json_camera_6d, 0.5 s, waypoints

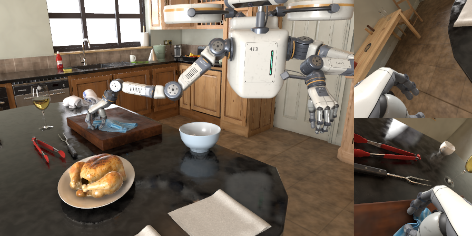R -375 42 1351, 1 96 30, -100 1 1, 20, tips 16 34 121, 23 67 124, 6 72 123, -10 40 64, -21 39 57. L 480 31 979, 6 94 33, -3 -33 94, 30, tips 15 -24 124, 24 -70 125, 6 -70 125, -10 -40 66, -21 -39 60. Camera 511, -2 -95 -31
{"right": {"position": [-0.375, 0.042, 1.351], "rotation": [-0.009, 0.296, -0.955, -1.000, 0.010, 0.012], "gripper": 0.020, "thumb": [0.016, 0.034, 0.121], "index": [0.023, 0.067, 0.124], "middle": [0.006, 0.072, 0.123], "ring": [-0.010, 0.040, 0.064], "little": [-0.021, 0.039, 0.057]}, "left": {"position": [0.480, 0.031, 0.979], "rotation": [-0.997, 0.071, -0.011, -0.034, -0.326, 0.945], "gripper": 0.030, "thumb": [0.015, -0.024, 0.124], "index": [0.024, -0.070, 0.125], "middle": [0.006, -0.070, 0.125], "ring": [-0.010, -0.040, 0.066], "little": [-0.021, -0.039, 0.060]}}

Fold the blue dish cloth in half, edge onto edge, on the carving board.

{"right": {"position": [-0.374, 0.045, 1.352], "rotation": [-0.009, 0.296, -0.955, -1.000, 0.011, 0.013], "gripper": 0.023, "thumb": [0.015, 0.030, 0.124], "index": [0.024, 0.066, 0.124], "middle": [0.006, 0.070, 0.124], "ring": [-0.010, 0.041, 0.059], "little": [-0.021, 0.041, 0.053]}, "left": {"position": [0.479, 0.031, 0.979], "rotation": [-0.997, 0.071, -0.011, -0.034, -0.326, 0.945], "gripper": 0.030, "thumb": [0.015, -0.024, 0.124], "index": [0.024, -0.070, 0.125], "middle": [0.006, -0.070, 0.125], "ring": [-0.010, -0.040, 0.066], "little": [-0.021, -0.039, 0.059]}}
